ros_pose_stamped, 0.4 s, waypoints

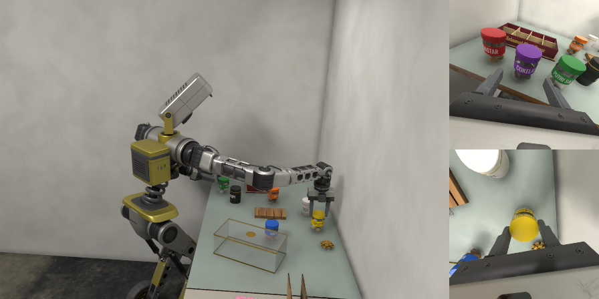R 393 -616 85, 1 0 -100, 65 -76 1, 55. L 351 48 49, 77 -54 -34, -57 -82 0, 84. Base. Camera -955 -1383 938, 66 67 -35, 72 -70 2
right_pose: {position: {x: 0.3927, y: -0.6162, z: 0.0855}, orientation: {x: 0.938, y: 0.347, z: 0.002, w: 0.003}}
right_gripper: {position: 0.0553}
left_pose: {position: {x: 0.3511, y: 0.0483, z: 0.0495}, orientation: {x: 0.781, y: -0.245, z: 0.548, w: 0.174}}
left_gripper: {position: 0.0837}
base: {forward: 0.0000, left: 0.0000, turn_left: 0.000}

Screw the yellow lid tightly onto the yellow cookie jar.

right_pose: {position: {x: 0.3921, y: -0.6158, z: 0.0783}, orientation: {x: 0.996, y: -0.090, z: -0.002, w: 0.001}}
right_gripper: {position: 0.0452}
left_pose: {position: {x: 0.3514, y: 0.0476, z: 0.0495}, orientation: {x: 0.781, y: -0.245, z: 0.548, w: 0.173}}
base: {forward: -0.0001, left: 0.0000, turn_left: 0.000}
